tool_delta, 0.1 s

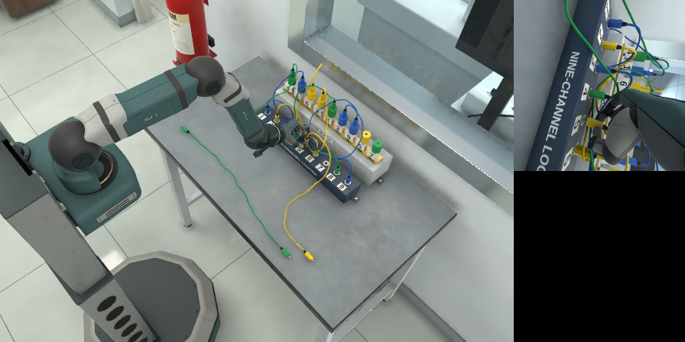R 166 1249 979, 80 58 -15, 22 -5 98, 2, tips 17 34 106, 19 58 108, 7 45 64. Base. Camera 2125, -1 82 57, 100 1 0

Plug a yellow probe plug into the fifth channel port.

R501500501500500500498t501506498i501495498m500500500
